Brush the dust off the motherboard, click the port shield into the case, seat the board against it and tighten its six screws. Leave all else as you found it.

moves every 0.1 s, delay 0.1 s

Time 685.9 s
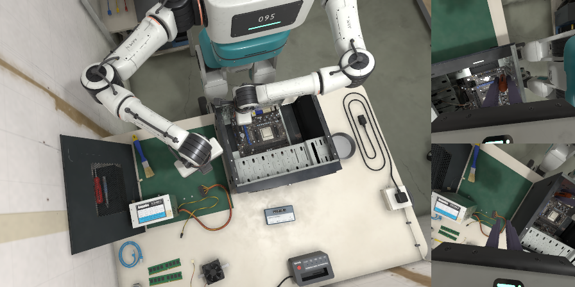C577 R489706283500600500583500556016e428646327 L520739339496599515508486599020e595657344

L499503500499557509500
L499503500498557509500
L499502500498557509500
L499502500498557509500
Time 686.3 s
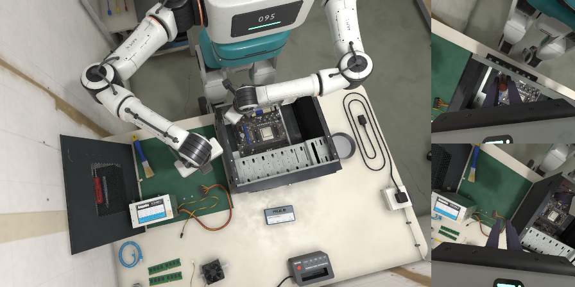C577 R489706283500600500583500556016e428646327 L520739339496599515581494558020e595660344

L499503500498556509500e499503500
L499503501498556509500
L499503501498557509500
R500501500 L499503501498557510500
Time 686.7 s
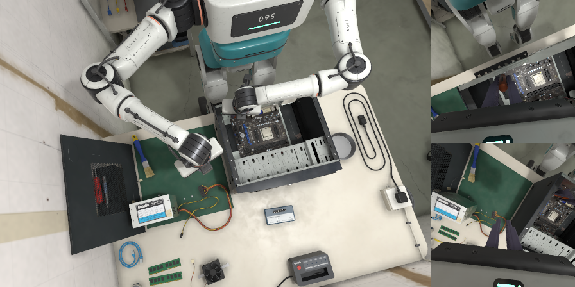C577 R489706283500600500583500556016e428646327 L520739339497599516597507477020e595661344

L499503501498557510500
L499502501498553509500
L498502501498533506500
hold
